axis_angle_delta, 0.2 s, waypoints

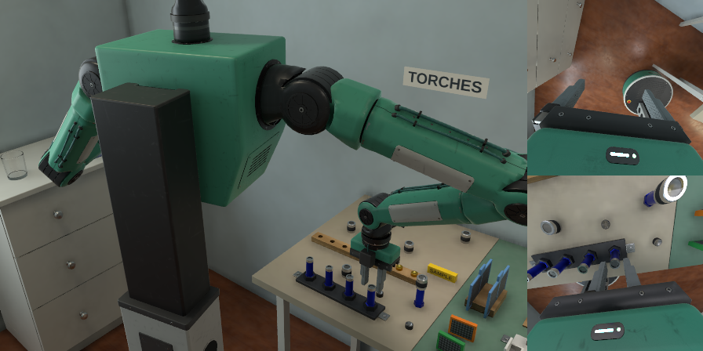R 230 -346 868, 1 0 -100, -25 -97 -1, 31. L 453 478 993, 0 0 -100, 0 -100 0, 110. Base. Camera -763 -580 1661, 79 42 -44, 45 -89 -4

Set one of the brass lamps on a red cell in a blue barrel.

right position: 1.4 -0.3 0.4
left position: 0.0 0.0 0.0; rotation: -0.51 0.86 0.00 0.1
base: 0.0 0.0 0.0
